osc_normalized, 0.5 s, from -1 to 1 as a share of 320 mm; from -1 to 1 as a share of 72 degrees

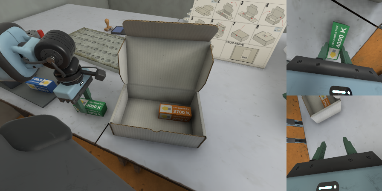R 560 -145 914, -9 49 -87, 98 18 0, 55. L 356 369 780, 0 0 -100, -93 -36 0, 36. Base. Head 33 48. Camera 228 43 1143, 56 37 -74, 55 -84 0

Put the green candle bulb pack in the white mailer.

[0.000, 0.000, 0.000, 0.000, 0.000, 0.000, -0.01, -0.059, -0.065, 0.211, 0.003, -0.001, 0.033, 0.51, 0.000, 0.000, 0.000, 0.000, 0.000]
